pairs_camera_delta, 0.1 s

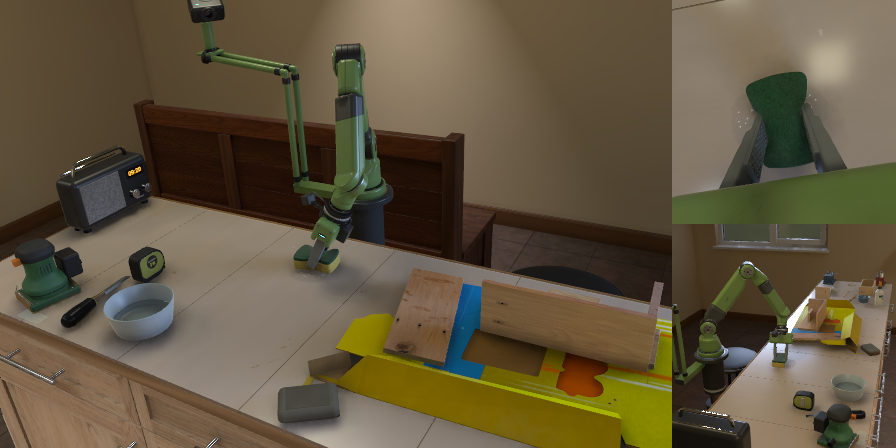R -48 86 1453, -34 75 56, 38 -44 82, 42. Camera 731, -7 -89 -45

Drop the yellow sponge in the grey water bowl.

position x=-10 y=+12 z=-21 rotation rx=-0.2 ry=-0.1 rz=+0.0 grip=-2
